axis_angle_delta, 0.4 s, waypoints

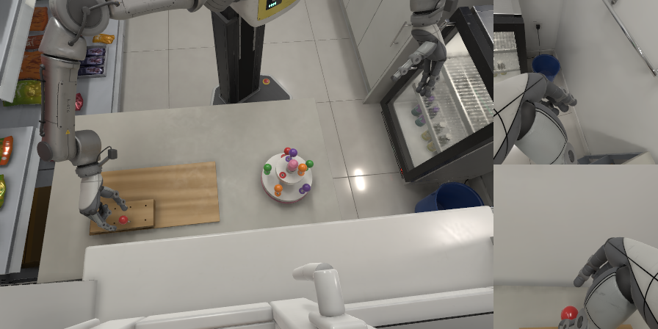R 384 -857 116, 54 11 -84, 56 -79 25, 31, tips 13 18 134, 16 84 136, 7 47 80, -11 44 71. L 652 -11 340, 30 -69 -66, -60 -67 44, 104, tips 9 10 133, 25 -112 135, 6 -113 135, -11 -113 131. Base. Camera 727 -667 950, -27 24 -93, 63 78 2

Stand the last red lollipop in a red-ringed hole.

right position: -0.1 -0.2 -0.2; rotation: -0.60 0.45 -0.66 0.4; gripper: 3.1; thumb: 0.0 0.0 0.0; index: 0.0 0.0 0.0; middle: 0.0 0.0 0.0; ring: 0.0 0.0 -0.1
left position: 0.0 0.0 0.0; rotation: -0.81 -0.59 0.01 0.1
base: 0.0 0.0 0.0
